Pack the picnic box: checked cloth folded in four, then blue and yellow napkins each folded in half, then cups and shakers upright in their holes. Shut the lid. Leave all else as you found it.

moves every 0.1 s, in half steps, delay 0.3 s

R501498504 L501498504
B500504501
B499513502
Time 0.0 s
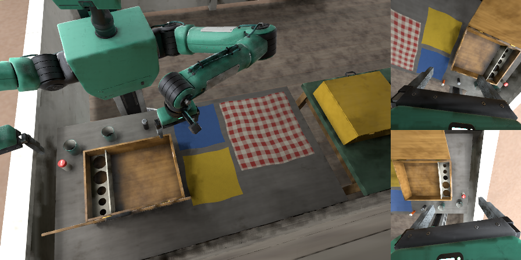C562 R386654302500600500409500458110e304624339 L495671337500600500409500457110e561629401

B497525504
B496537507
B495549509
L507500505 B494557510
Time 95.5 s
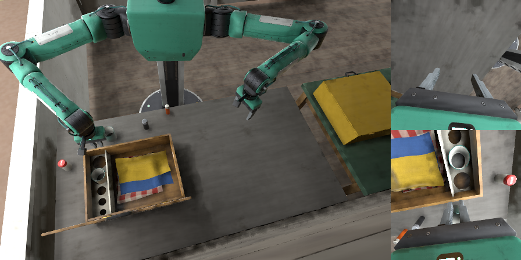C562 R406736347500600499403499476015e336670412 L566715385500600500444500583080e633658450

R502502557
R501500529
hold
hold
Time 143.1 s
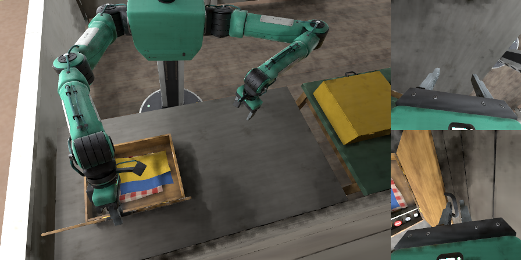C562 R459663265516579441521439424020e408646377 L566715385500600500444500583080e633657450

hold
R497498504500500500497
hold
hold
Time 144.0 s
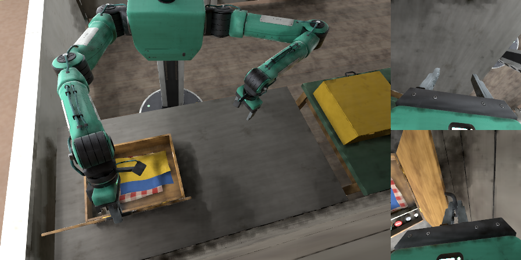C562 R458663265516579441520439424009e407646378 L566715385500600500444500583080e633657450

R468504608e399500530
R469512604502498502500e409506532
R471520602e417508534
R472526601e424510535
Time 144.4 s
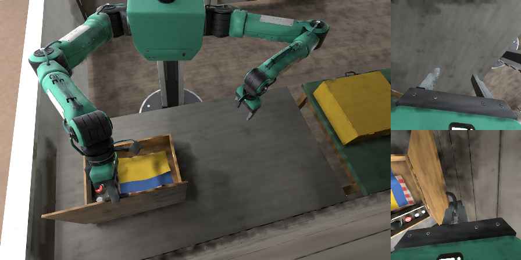C562 R455662280516578440519438424009e387645382 L566715385500600500444500583080e633657450

R472534599e433512534
R472540597e437514535
R473546595
R473552591
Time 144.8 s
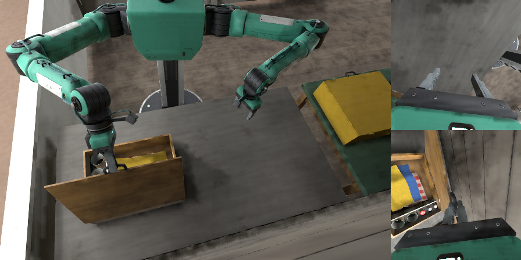C562 R449665302516578440519437424009e367646390 L566715385500600500444500583080e633657450

R474558587
R475562583
R475568579
R476574575e460530531
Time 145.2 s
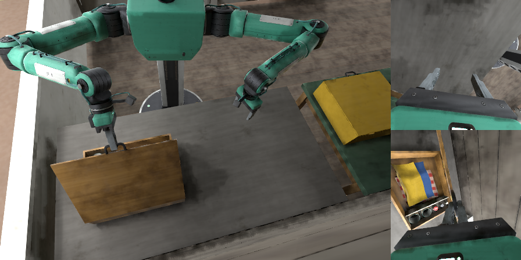C562 R444674322516578440520438424009e353650398 L566715385500600500444500583080e633658450

R477578569e464530530
R480582563e471532525
R481586558e471538523
R482590554e478540520
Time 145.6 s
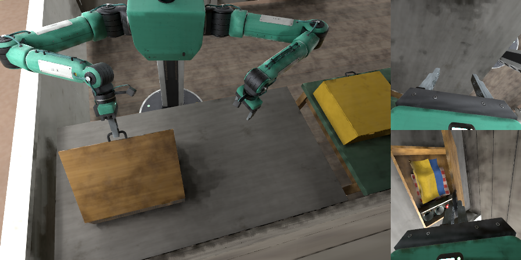C562 R439688339516578440520438424009e343656406 L566715385500600500444500583080e633657450

R483594548e480540519
R484596542
R488596534
R489598528
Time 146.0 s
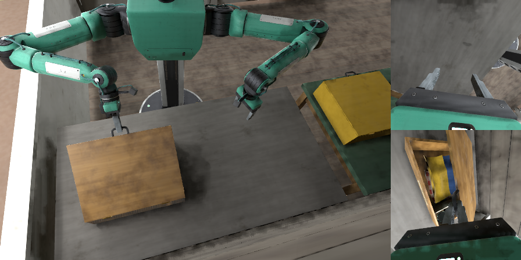C562 R436706352516579440521438424009e337663411 L566715385500600500444500583080e633657450

R490594523
R493584517
R494568511500502498500e502526500
R495550507e502518500
